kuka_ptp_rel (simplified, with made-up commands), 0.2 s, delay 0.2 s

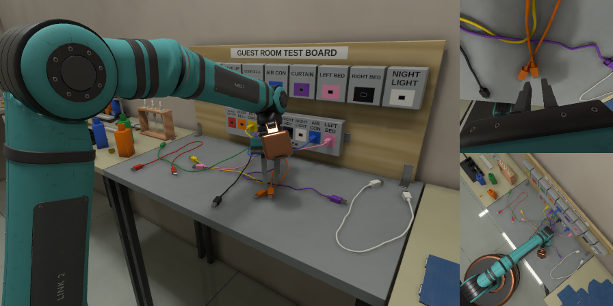R joints -19 11 99 -12 88 149, 667 159 54, -23 -31 -92, 80 -60 0, 21. Camera 208 -393 446, 47 79 -39, 85 -53 -5

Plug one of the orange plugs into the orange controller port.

PTP_REL {A1 0.27, A2 0.17, A3 0.94, A4 0.38, A5 -1.42, A6 0.33}
